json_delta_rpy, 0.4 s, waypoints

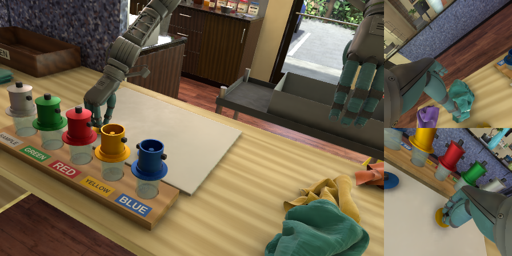R 523 -357 37, 0 0 -100, 100 -9 0, 7, tips 16 34 124, 24 55 125, 7 56 125, -10 40 63. L 596 207 323, 0 0 -100, -100 0 0, 96, tips 15 12 123, 21 -106 124, 4 -106 125, -13 -107 122. Camera 1085 153 471, -81 -32 -49, -44 88 15

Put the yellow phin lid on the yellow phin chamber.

{"right": {"position": {"x": 0.0, "y": 0.1, "z": 10.1}, "grip": 0.00, "thumb": {"thumb_x": 0.6, "thumb_y": 10.3, "thumb_z": -3.4}, "index": {"index_x": -1.0, "index_y": -5.0, "index_z": -2.0}, "middle": {"middle_x": -1.0, "middle_y": -5.0, "middle_z": -2.0}, "ring": {"ring_x": 0.0, "ring_y": 0.0, "ring_z": -4.7}}, "left": {"position": {"x": 0.0, "y": -0.1, "z": 0.3}}}
